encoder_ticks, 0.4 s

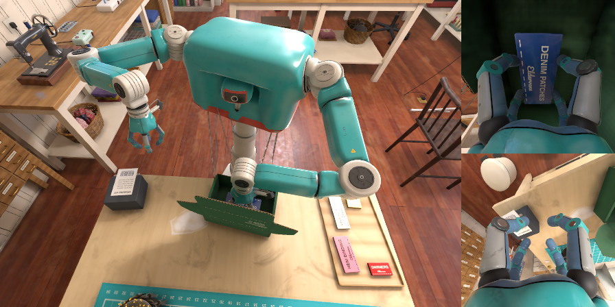R joints 76 56 -57 122 86 -98 35, 403 -186 1123, 17 0 -98, 69 71 12, 43, tips 0 -28 123, 28 0 123, 0 28 123, -28 0 123. L joints 61 45 -70 112 -108 87 134, 384 161 944, -1 0 -100, 55 84 0, 77, tips 0 45 123, 44 0 123, 0 -45 123, -44 0 123. Torso joints 546. Base. Camera 674 272 1683, -52 -27 -81, -44 90 -2
2914,2688,1402,3437,3028,935,2445,43,0,-28,123,28,0,123,0,28,123,-28,0,123,2738,2560,1254,3324,816,3043,3573,77,0,45,123,44,0,123,0,-45,123,-44,0,123,546,0,0,2048

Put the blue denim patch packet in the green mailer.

2914,2688,1402,3437,3028,935,2445,43,0,-27,123,28,0,123,0,29,123,-28,0,123,2727,2552,1244,3311,798,3030,3568,62,0,33,121,25,3,119,0,-25,120,-24,3,119,546,0,0,2048
